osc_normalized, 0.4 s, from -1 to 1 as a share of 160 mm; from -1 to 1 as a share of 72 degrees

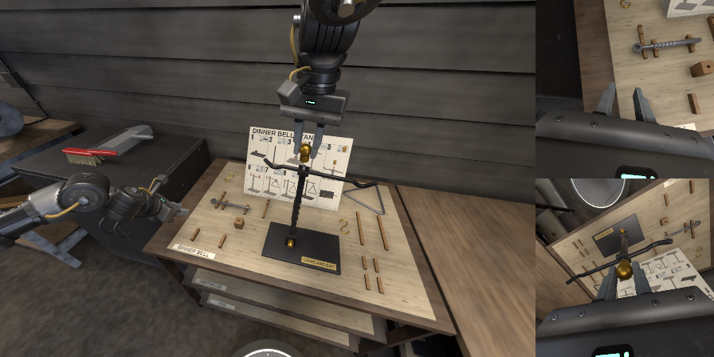R 465 -82 1188, -1 0 -100, 45 89 0, 26. L 554 315 879, 55 -25 -80, -55 -83 -12, 32. Base. Head 0 41. Camera 134 0 1396, 75 0 -66, 0 -100 0

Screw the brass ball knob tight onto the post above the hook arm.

[0.003, -0.019, -0.070, 0.000, 0.000, 0.000, 1.00, 0.000, 0.000, 0.000, 0.000, 0.000, 0.000, 0.42, 0.000, 0.000, 0.000, 0.000, 0.000]
